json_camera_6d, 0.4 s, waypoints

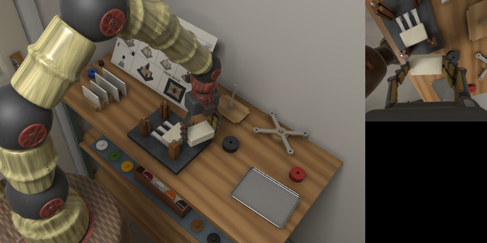R 52 31 1181, -3 63 78, 88 -36 32, 88. Base. Camera 1081, 3 -62 -78
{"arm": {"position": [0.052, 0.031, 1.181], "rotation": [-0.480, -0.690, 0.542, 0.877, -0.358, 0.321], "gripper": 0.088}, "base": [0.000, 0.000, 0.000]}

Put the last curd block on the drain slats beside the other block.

{"arm": {"position": [-0.065, -0.040, 1.233], "rotation": [-0.751, -0.528, 0.397, 0.660, -0.573, 0.486], "gripper": 0.083}, "base": [0.000, 0.000, 0.000]}
